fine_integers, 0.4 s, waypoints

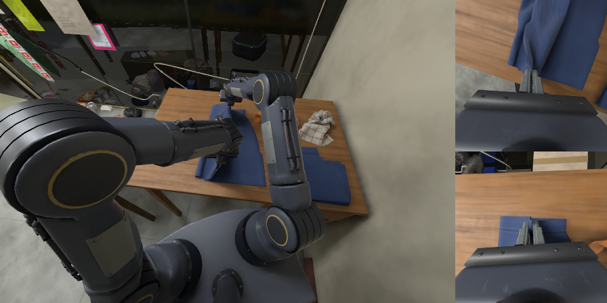R 738 -250 869, 54 -10 -83, -29 -96 -8, 8. L 364 -84 949, 29 7 -95, -20 -97 -13, 3. Base. Head -17 57. Camera 40 -22 1505, 51 -16 -84, -30 -96 0
73844,-24958,86879,29621,-4664,8993,827,36370,-8366,94896,-29918,3320,-4334,308,0,0,0,-3004,10005

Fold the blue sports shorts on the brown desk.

73565,-25835,86172,30034,-4689,9182,543,34734,-11737,93246,-30013,6005,-4877,157,2,1,-2,-3002,10005
